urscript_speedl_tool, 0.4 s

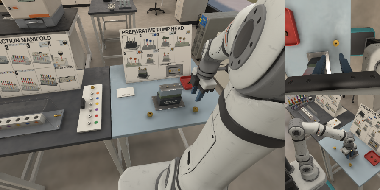R 245 462 419, 1 100 0, 17 0 -98, 36. Camera 1423, 0 74 67, 100 0 0

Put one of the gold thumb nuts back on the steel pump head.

speedl(in_tool([0.036, 0.030, 0.104, 0.00, 0.00, 0.00]), a=5)
rq_move(172)
